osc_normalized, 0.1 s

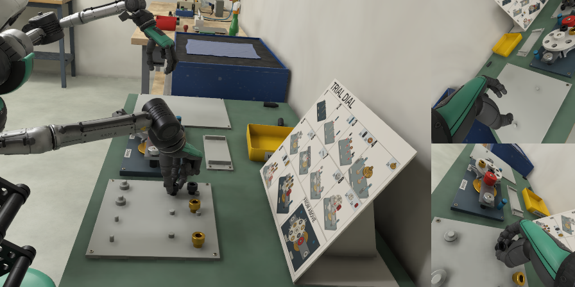R 595 -208 25, -2 1 -100, 46 89 0, 15, tips 15 32 124, 24 62 125, 6 63 125, -10 40 62, -21 39 56. L 543 385 137, 1 0 -100, -89 45 0, 45, tips 15 -16 124, 24 -76 125, 6 -76 125, -10 -41 66, -21 -39 60. Base. Camera 576 -1062 505, 11 91 -40, 99 -8 9

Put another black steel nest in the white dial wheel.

[0.000, 0.000, 0.000, 0.000, 0.000, 0.000, 0.99, 0.000, 0.000, 0.000, 0.001, -0.006, 0.003, 0.000, 0.000, 0.000, 0.000, -0.001, -0.010, -0.003, -0.006, -0.010, 0.000, 0.000, 0.000, 0.000, 0.000, 0.000, 0.06, 0.000, 0.000, 0.000, 0.000, 0.000, 0.000, 0.000, 0.000, 0.000, 0.000, 0.000, 0.000, 0.000, 0.000, 0.000, 0.000, 0.000, 0.000]
